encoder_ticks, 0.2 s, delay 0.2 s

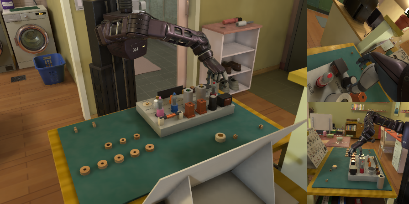R joints 109 18 -118 92 68 -60 84, 583 -14 162, 1 -2 -100, 100 -1 1, 60, tips 13 3 104, 21 76 105, 5 75 105, -8 35 53, -18 33 47. Torso joints 630. Base. Camera 1036 -937 640, -58 65 -49, 76 65 -4
3287,2258,710,3100,2816,1361,3009,60,13,3,104,21,76,105,5,75,105,-8,35,53,-18,33,47,630,0,0,2048

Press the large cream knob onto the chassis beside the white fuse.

3244,2369,711,2933,2960,1544,2574,58,13,4,104,20,74,105,5,75,105,-8,34,55,-18,33,49,630,0,0,2048
